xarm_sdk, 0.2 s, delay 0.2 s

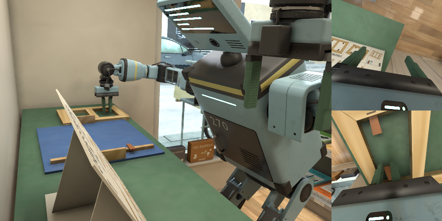R 343 -640 21, 0 2 -100, 100 -5 0, 19. L 434 441 295, 0 0 -100, 0 100 0, 110. Base. Camera 773 693 388, -49 -84 -25, -87 49 4
right.set_servo_cartesian([342.9, -640.2, 21.0, -179.8, -0.9, 87.2])
right.set_gripper_position(151)
left.set_servo_cartesian([434.0, 440.6, 295.0, -180.0, 0.0, -179.9])
left.set_gripper_position(850)
base.move(0.0, 0.0, 0.0)

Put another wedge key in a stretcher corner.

right.set_servo_cartesian([342.0, -643.1, 17.9, -179.8, -0.9, 87.2])
right.set_gripper_position(136)
